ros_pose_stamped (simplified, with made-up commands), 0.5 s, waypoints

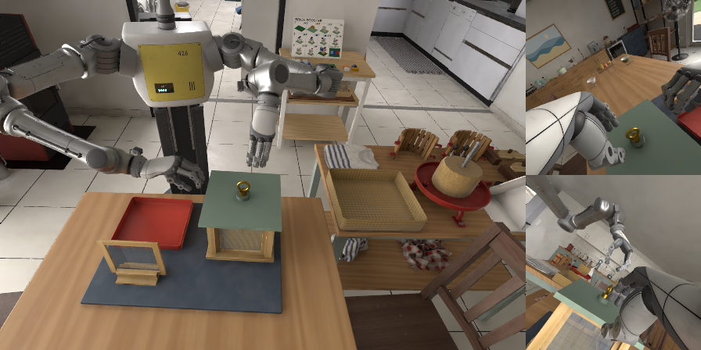R 580 1 246, 21 63 -75, 27 70 66, 39, tips 14 23 134, 25 79 136, 6 78 135, -11 79 131. L 611 178 340, 1 -12 -99, -94 33 -5, 37, tips 14 -24 134, 25 -77 135, 6 -77 135, -11 -78 131. Base. Camera 1247 -18 859, -71 25 -66, 29 95 6
right_pose: {position: {x: 0.5796, y: 0.0013, z: 0.2460}, orientation: {x: 0.167, y: 0.921, z: 0.349, w: 0.048}}
right_gripper: {position: 0.0394}
right_thumb: {thumb_x: 0.0140, thumb_y: 0.0229, thumb_z: 0.1343}
right_index: {index_x: 0.0246, index_y: 0.0785, index_z: 0.1358}
right_middle: {middle_x: 0.0064, middle_y: 0.0785, middle_z: 0.1352}
right_ring: {ring_x: -0.0112, ring_y: 0.0793, ring_z: 0.1314}
left_pose: {position: {x: 0.6105, y: 0.1780, z: 0.3403}, orientation: {x: 0.577, y: -0.815, z: 0.053, w: 0.033}}
left_gripper: {position: 0.0373}
left_thumb: {thumb_x: 0.0142, thumb_y: -0.0238, thumb_z: 0.1340}
left_index: {index_x: 0.0246, index_y: -0.0771, index_z: 0.1353}
left_middle: {middle_x: 0.0064, middle_y: -0.0774, middle_z: 0.1353}
left_ring: {ring_x: -0.0112, ring_y: -0.0784, ring_z: 0.1313}
base: {forward: 0.0000, left: 0.0000, turn_left: 0.000}

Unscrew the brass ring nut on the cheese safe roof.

right_pose: {position: {x: 0.5795, y: 0.0091, z: 0.2388}, orientation: {x: 0.152, y: 0.927, z: 0.338, w: 0.053}}
right_gripper: {position: 0.0396}
right_thumb: {thumb_x: 0.0144, thumb_y: 0.0226, thumb_z: 0.1345}
right_index: {index_x: 0.0246, index_y: 0.0787, index_z: 0.1358}
right_middle: {middle_x: 0.0064, middle_y: 0.0788, middle_z: 0.1358}
right_ring: {ring_x: -0.0113, ring_y: 0.0793, ring_z: 0.1314}
left_pose: {position: {x: 0.6243, y: 0.1447, z: 0.3212}, orientation: {x: 0.538, y: -0.843, z: 0.000, w: 0.001}}
left_gripper: {position: 0.0371}
left_thumb: {thumb_x: 0.0141, thumb_y: -0.0240, thumb_z: 0.1340}
left_middle: {middle_x: 0.0064, middle_y: -0.0773, middle_z: 0.1354}
base: {forward: 0.0000, left: 0.0001, turn_left: 0.000}
